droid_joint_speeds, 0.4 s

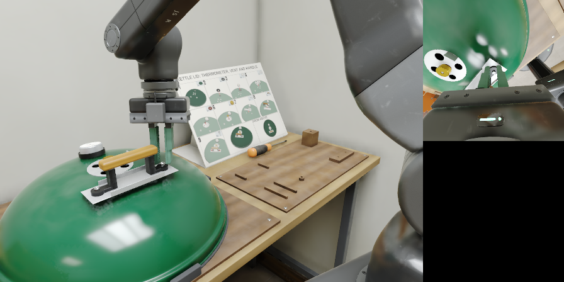R joints -30 37 87 9 61 -124, 482 204 156, -14 8 -99, -51 -86 0, 14. Torso joints 439. Camera -78 359 410, 84 -40 -36, -44 -90 -2

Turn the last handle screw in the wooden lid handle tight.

[0.04, -0.07, 0.12, 0.09, -0.20, 1.04, 1.00, 0.000]
